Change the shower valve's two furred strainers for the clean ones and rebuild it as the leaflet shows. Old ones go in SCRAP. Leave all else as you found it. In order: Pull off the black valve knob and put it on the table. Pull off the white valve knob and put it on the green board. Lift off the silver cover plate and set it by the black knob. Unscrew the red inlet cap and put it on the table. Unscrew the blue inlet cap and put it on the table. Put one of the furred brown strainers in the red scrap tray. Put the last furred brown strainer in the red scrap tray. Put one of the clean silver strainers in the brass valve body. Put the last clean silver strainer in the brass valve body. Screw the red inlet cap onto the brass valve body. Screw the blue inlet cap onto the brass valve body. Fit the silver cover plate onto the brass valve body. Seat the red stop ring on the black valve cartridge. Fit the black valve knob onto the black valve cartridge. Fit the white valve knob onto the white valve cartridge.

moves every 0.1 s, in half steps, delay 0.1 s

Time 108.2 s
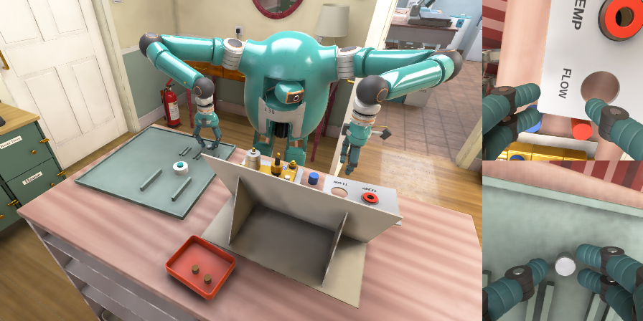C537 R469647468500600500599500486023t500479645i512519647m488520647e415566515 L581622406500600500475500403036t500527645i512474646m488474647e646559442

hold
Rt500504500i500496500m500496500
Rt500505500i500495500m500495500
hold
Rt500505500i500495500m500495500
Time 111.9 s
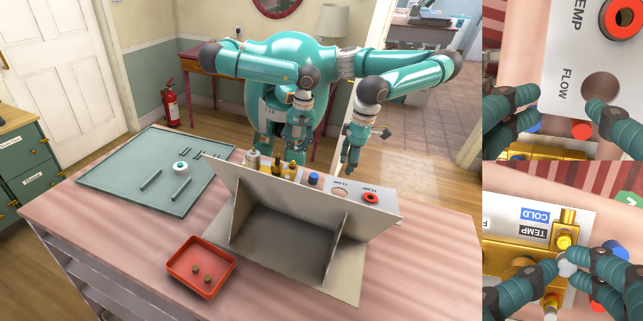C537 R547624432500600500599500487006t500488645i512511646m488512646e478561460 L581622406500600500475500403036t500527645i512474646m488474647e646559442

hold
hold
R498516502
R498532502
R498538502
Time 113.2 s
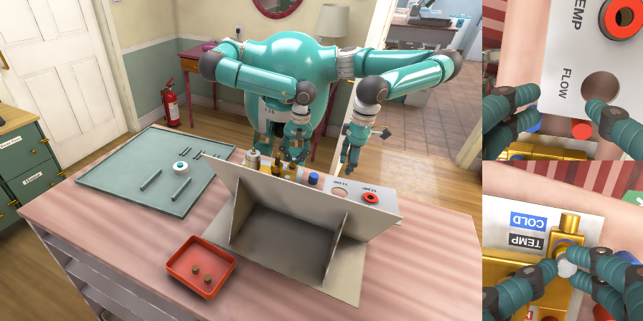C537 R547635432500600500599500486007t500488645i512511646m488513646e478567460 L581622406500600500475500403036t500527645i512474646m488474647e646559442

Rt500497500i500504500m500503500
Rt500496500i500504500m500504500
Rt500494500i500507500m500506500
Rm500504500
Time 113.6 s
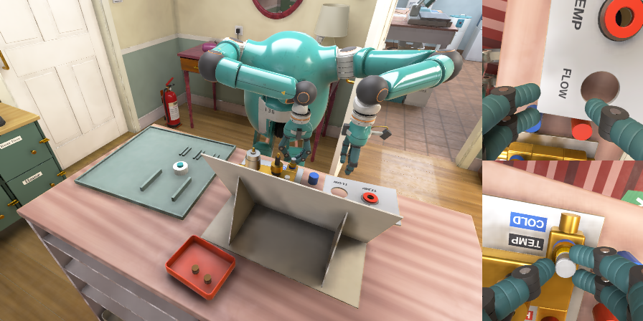C537 R547635432500600500599500486015t500484645i512515646m488516646e478567460 L581622406500600500475500403036t500527645i512474646m488474647e646559442

hold
hold
hold
hold
R498480500500498500500 L486506498500502500500
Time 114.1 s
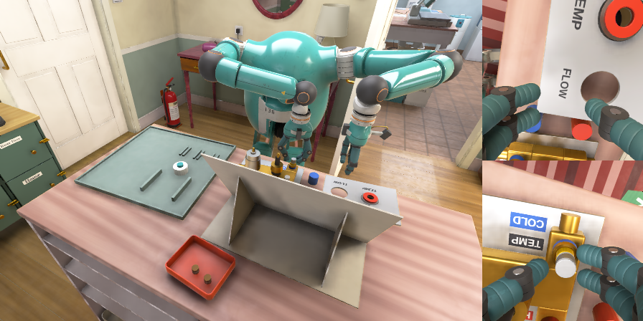C537 R547635432500600500599500486023t500480645i512520646m488520646e478567460 L581622406500600500475500403036t500527645i512474646m488474647e646559442

R494460499500496500500t500495500i500505500m500505500 L472516496500506500500
R482450502498484500500t500486500i500513500m500514500 L454526494500510500500
R467448502496472499500t500479500i500521500m500521500 L439534490500512500500
R459450503496466499500t500474500i500526500m500526500 L427540488500514500500
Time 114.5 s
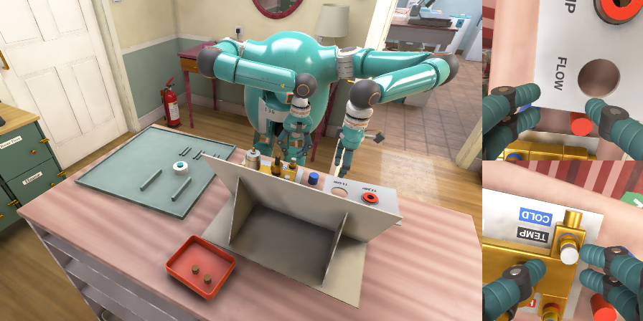C537 R545628433500600499600500492032t500475645i512524646m488524646e476563461 L576626405500600500471500404036t500527645i512474646m488474647e642561439

R455454502496462499500t500480500i500521500m500521500 L423542488500514500500
R453460504496460499500i500513500e453478520 L433538491500514502500
R453468504496460499500e451482522 L448532493498510502500
R451480504494458497500t500498500e446494523 L472526496498506500500
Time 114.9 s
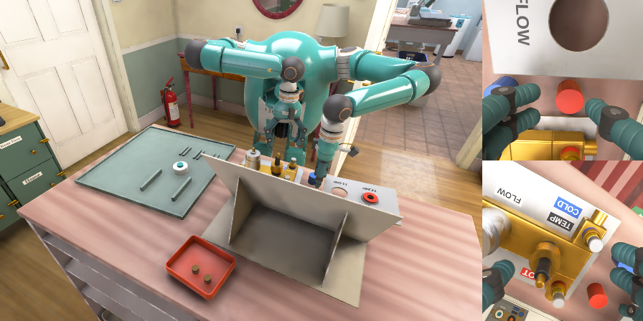C537 R535618433501600496598499520082t500450645i512549646m488549647e466558464 L560634403500600501461501408036t500527645i512474646m488474647e628567433

R447492505494454497500e442504525 L490524499
R445500503494452497500
R447512503496454497500 L500504500
R449518503496456497500
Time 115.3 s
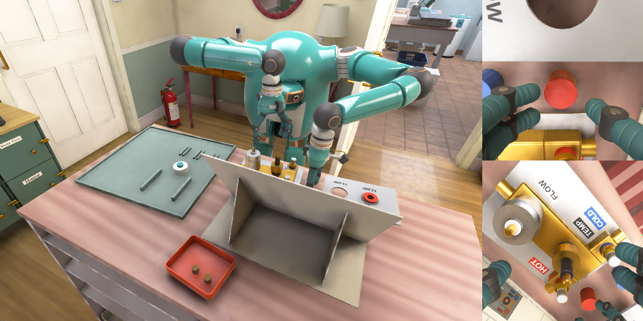C537 R524615434505600492585499552086t500448645i512551646m488551646e453558470 L556639402500600500459500409036t500527645i512474646m488474647e624569431

R451526504496458497500 L500500500
R453536504497460496500
R457544502497462496500
R459548503498464498500
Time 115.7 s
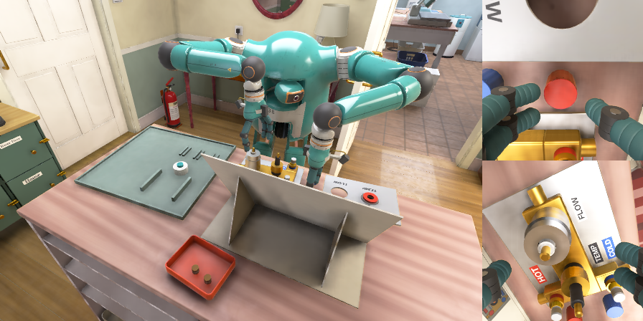C537 R513621435511599492564499577086t500448645i512551646m488551646e442564476 L556639402500600500459500409036t500527645i512474646m488474647e624569431

R461552503498466498500
R467556502499470496500e471528522
R476558501499476496500
R488560498498484500500
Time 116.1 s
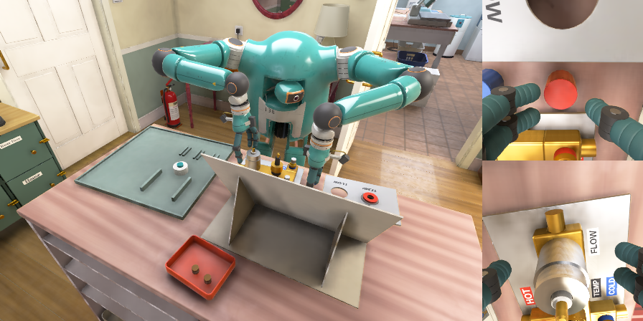C537 R505632435515599493543499590086t500448645i512551646m488551646e435571482 L556639402500600500459500409036t500527645i512474646m488474647e624569431

R501560496
R506552497500498500500
R506540499
R502532500
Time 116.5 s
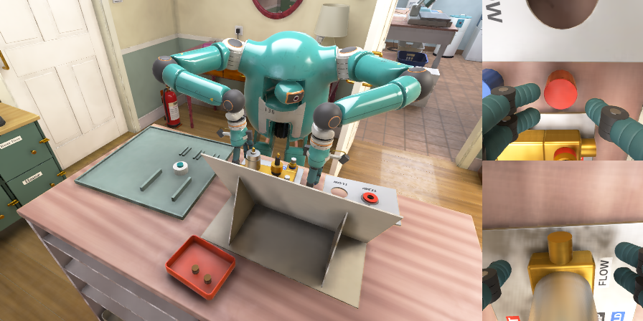C537 R504645435516599494536500593086t500448645i512551646m488551646e434578481 L556639402500600500459500409036t500527645i512474646m488474647e624569431

R500526500
R500524502
hold
R500520502i500500502
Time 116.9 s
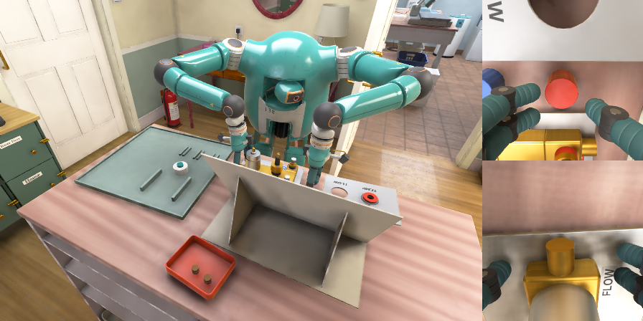C537 R505648435517598495536499593086t500448645i512551645m488551646e435580481 L556639403500600500459500409036t500527645i512474646m488474647e624569431

hold
Ri500500503
Ri500499503
L501496496
Ri500499503 L501494496
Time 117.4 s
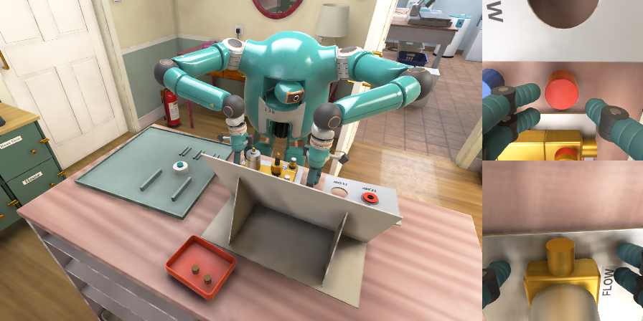C537 R504648435517599495536498593086t500448645i512551645m488551646e435580481 L556639403500600500459500409036t500527645i512474646m488474647e624569431

hold
Rt500500501
hold
Ri500499503
L500504498
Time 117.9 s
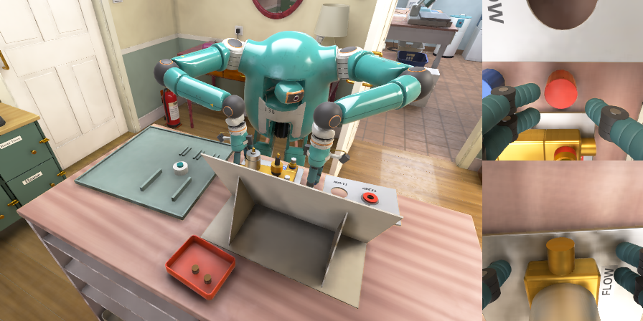C537 R504648435517599496535498593086t500448646i512551646m488551646e435580481 L556639402500600500459500409036t500527645i512474646m488474647e624569431

L498516498
Ri500500502 L498526498
Rt500499500 L498528498
L498526498
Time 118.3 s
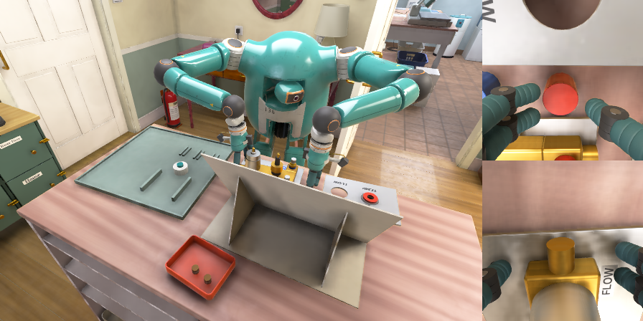C537 R504648435517599496535498593086t500448646i512551647m488551646e435580481 L556642402500600500459500409036t500527645i512474646m488474647e624571431

L498522498
Rt500499499 L500516498
Ri500500501
hold
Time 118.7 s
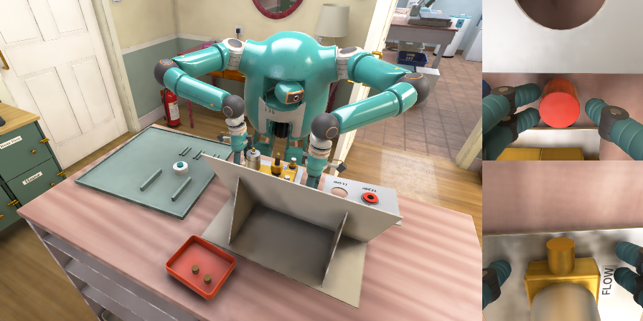C537 R504648435517599496535497594087t500447645i512551647m488551646e435580481 L556647402500600500459500409036t500527645i512474646m488474647e623573431

Lt500498500i500502500m500503500
Lt500489500i500510500m500511500
Lt500488500i500511500m500512500
Rt500501500 Lt500498500i500501500m500502500
Lt500495497i500503498m500504497
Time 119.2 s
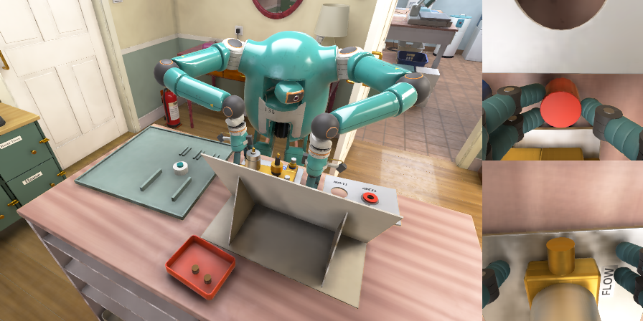C537 R504648435517599496535497594087t500447645i512551647m488551646e435580481 L556646402500600500459500409026t500522646i512479647m488479647e623573431

Rt500501501 Lt500488495i500508497m500509496
Lt500485493i500511496m500511495
Lt500486495
Lt500485494i500512496m500513496
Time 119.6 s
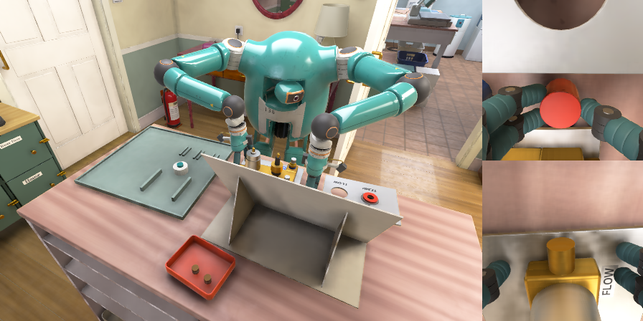C537 R504648435517599496535498594087t500447645i512551647m488551646e435580481 L556646402500600500459500409025t500521645i512479646m488480646e623573431

Lt500486495
hold
hold
Rt500501500
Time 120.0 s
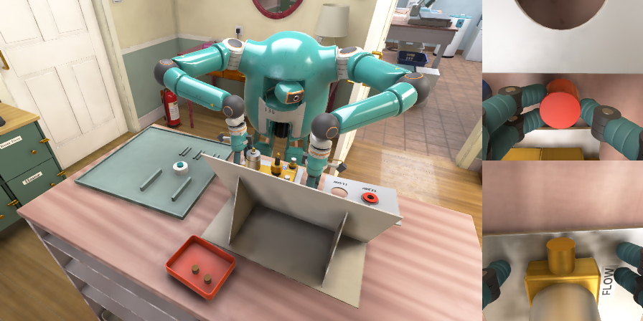C537 R504648435517599496535498594087t500448646i512551646m488551646e435580481 L556646402500600500459500409024t500521645i512479646m488480646e623573431

L500502500
L500504500
hold
hold
L498482498
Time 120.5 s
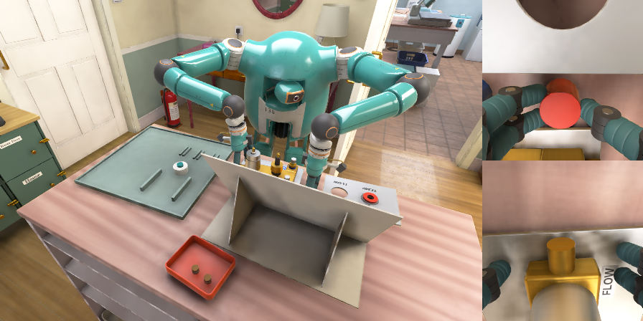C537 R504648435517599496535498594087t500448646i512552646m488551646e435580481 L556647402500600500459500409024t500521645i512480646m488480646e623573431

L496460499
Ri500499501 L486438502
L473426507e482458502
L456416512502498500500
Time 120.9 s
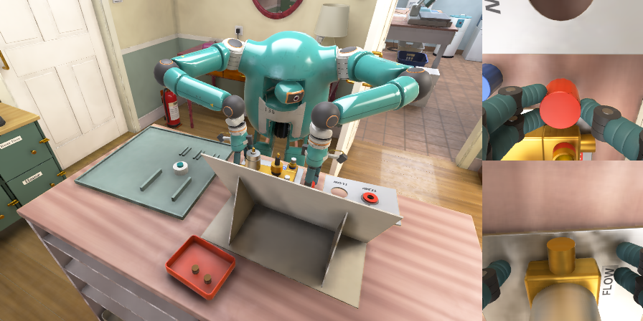C537 R504648435517599496535498594087t500448646i512552646m488551646e435580481 L554637403500600500459500409024t500521645i512479646m488480646e623570431

Rt500501500 L441418518
L435450520500498500500
L435482518
Ri500499502 L458508513
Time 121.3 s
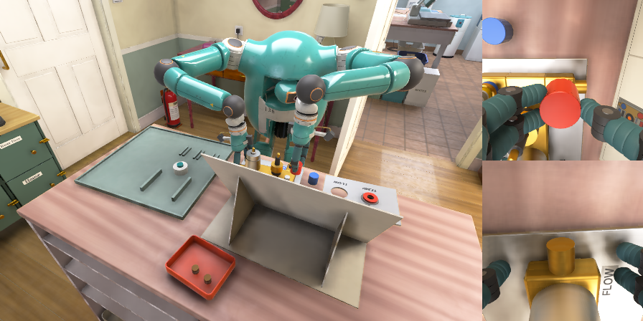C537 R504648435517599496535498594087t500447646i512552646m488551646e435580481 L541622407500600500460500408024t500521645i512479646m488480646e614562431

L481520504
Ri500498503 L494516499
hold
L500502498
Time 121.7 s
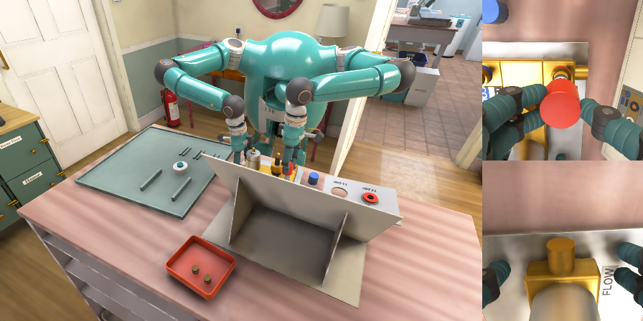C537 R504648435517599496535498594087t500448645i512551646m488551646e435580481 L537625408500600500460500408024t500521645i512480646m488480646e609563430

hold
hold
hold
L504516499
L506532497
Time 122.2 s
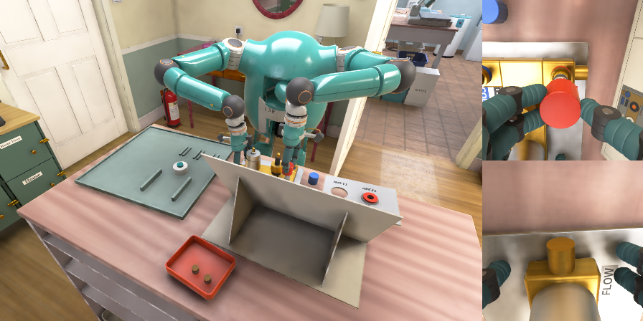C537 R504648435517599496535498594086t500448645i512551647m488551646e435580481 L537626408500600500460500408024t500521645i512480646m488480646e609563430

L504538497
L500532498
Ri500499501 L500530500
L500526498500506500500
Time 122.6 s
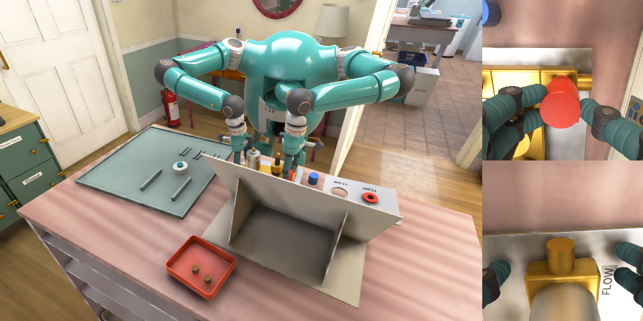C537 R504648435517599496535498594086t500448645i512551647m488551646e435580481 L538633408500600500460500408024t500521645i512480646m488480646e609566430

L500516498500542500500
L500506498500582500500
Rt500501500 L502504498500606498500
Ri500498502 L502504498500614498500
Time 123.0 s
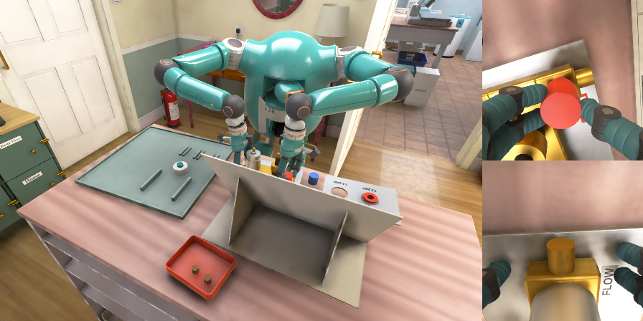C537 R505648435517598496535498593086t500448645i512552646m488551646e435580481 L538635408500600500420500441024t500521645i512480645m488480646e609569429

L502504498500612500500e502500500
Rt500501500 L502504500500600500500
L502504498500560500500
L502504498500522500500
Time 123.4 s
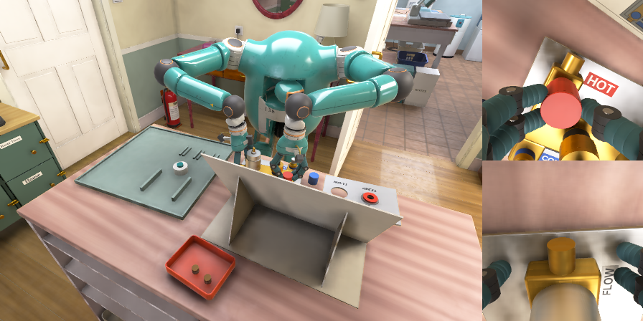C537 R505648435517598496536498593086t500448645i512552646m488551646e435580481 L538635409500600500400500504024t500521645i512480645m488480646e609570429

hold
hold
Ri500497502 L503504496500500502500t500492498i500505499m500506499
L506504499501500506500t500501500i500501500m500501500
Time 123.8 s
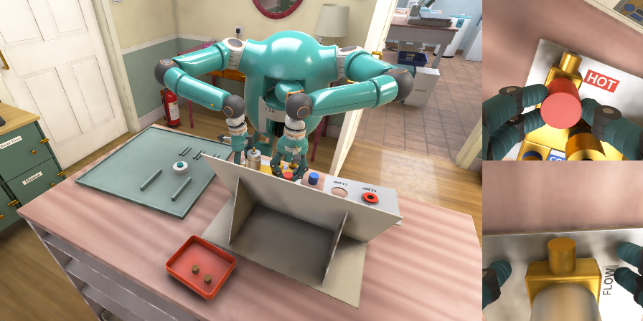C537 R505648435517598496536498593086t500448645i512552646m488551646e435580481 L538635409500600500400500506024t500521645i512480645m488480646e609570429

L517504508500500512500t500501500i500498500m500499500
L528504520502500518500t500501500m500498500
Rt500499500i500496502 L536506521501500522500
L539508513501500522500t500496499m500498500
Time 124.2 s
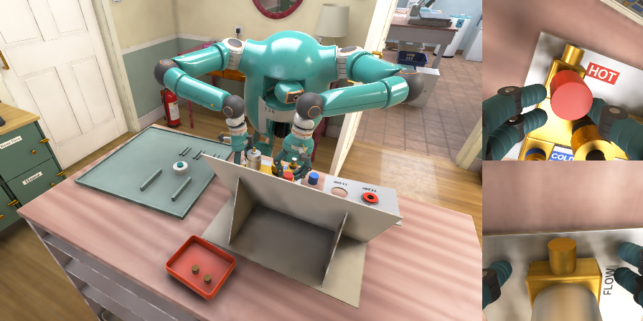C537 R505648435517598496536498593086t500449645i512552646m488551646e435580481 L542636412486599500401486507034t500530646i512479646m488479646e622571431

L540508499503498521500t500493498
L541508483502498518500t500490497
L537506467500496512500t500488497
L527502451t500489497
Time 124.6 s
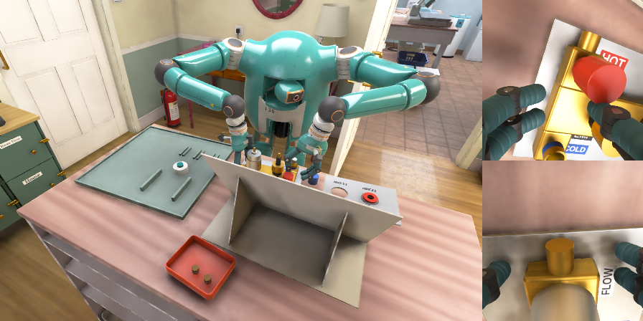C537 R505648435517598496536498593086t500448645i512550647m488551646e435580481 L548637413474596502404474508031t500527645i512478646m488478646e633573434

L502502440
L481502449t500501500i500499500m500499500
L461500473500500500500t500505502i500498501m500498500
L449500503t500506502
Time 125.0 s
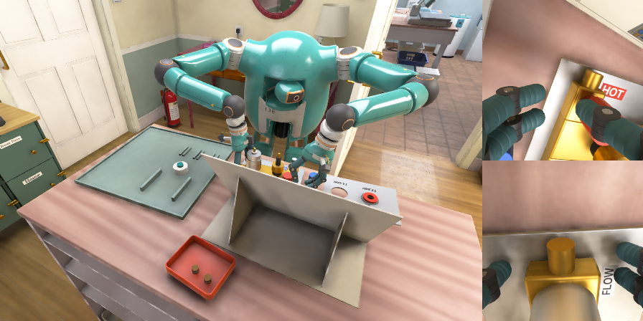C537 R505648435517598496536498593086t500448645i512551647m488551646e435580481 L547637402473596502404473505025t500520643i512478646m488478646e632575433

L458502527
L474502543t500505501
L496502548t500503501
Ri500496501 L513502538t500499500
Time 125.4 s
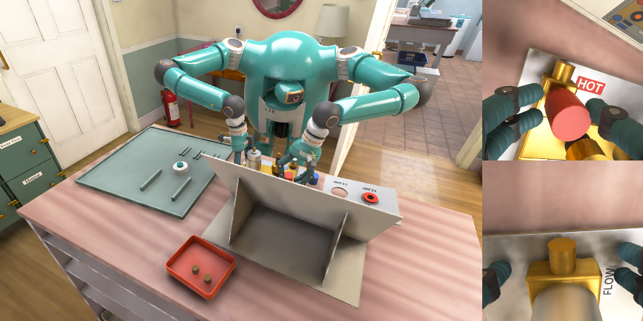C537 R505648434517598496536498593086t500448645i512552647m488551646e435580481 L540637408472596502404472506035t500528646i512476646m488476646e626575432

L525502524t500497500
L532502514t500495499
Rt500499501 L536502501t500493499
L538504485t500491498
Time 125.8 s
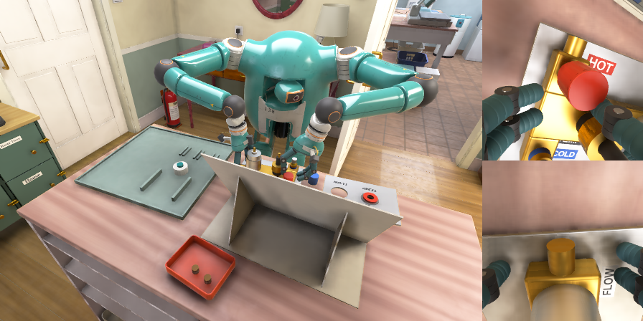C537 R505648435517598496536498593087t500447645i512551646m488551646e435580481 L544637413472596502404472506039t500532647i512476646m488476646e631575433

Rt500500501 L536502469t500489498e521492507
L529502451t500488497
L507502434t500491498
Rt500502500i500500502 L482502437
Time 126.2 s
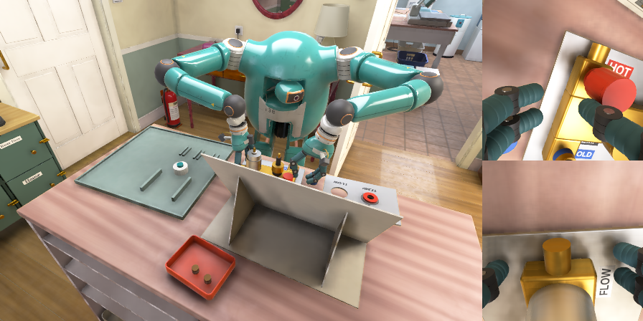C537 R505648435517598495536498593087t500446646i512549646m488551646e435581481 L550637408472596502404472507028t500521644i512476646m488476646e635574435

L461502473t500502501
L451500506t500505501
Rt500500499i500498502 L460500527
L474502543t500507501
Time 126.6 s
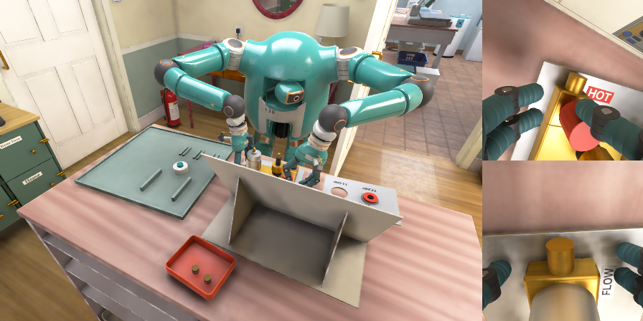C537 R505648434517598495536498593086t500448646i512551646m488551646e435580481 L542637403472596502404472505027t500521644i512476646m488476646e627575432

L496502546t500505501
L513502538
L525502524t500498500
L532504514
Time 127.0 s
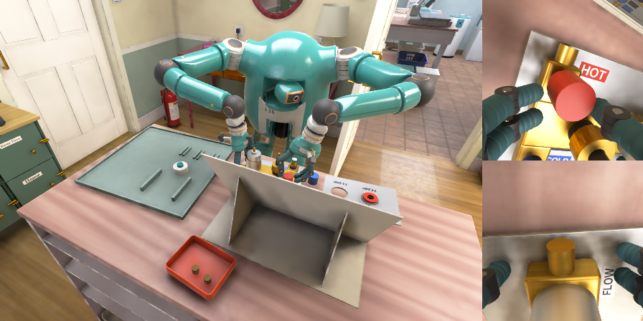C537 R505648434517598496536498593086t500448645i512551646m488551646e435580481 L541637411472596502404472506037t500531646i512476646m488476646e628575432

L536504501t500494499
Ri500498502 L538502487t500491498
R496522503 L536502470t500489498
Ri500499502 L530502454t500487497
